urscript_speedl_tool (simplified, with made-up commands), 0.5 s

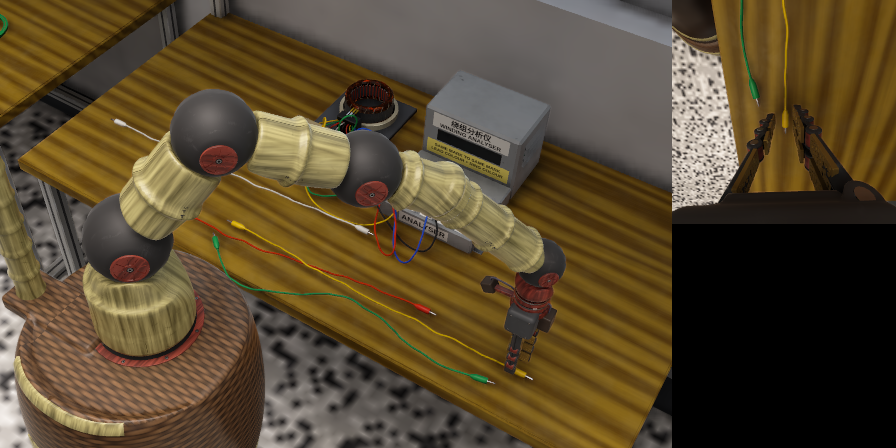R 350 1462 1019, -1 100 0, 52 0 86, 28. Base. Camera 1511, 0 73 68, 100 -1 0

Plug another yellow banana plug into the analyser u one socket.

speedl(in_tool([-0.005, 0.003, 0.047, 0.00, 0.00, 0.11]), a=5)
rq_move(216)
set_base([0.000, 0.000, 0.000])
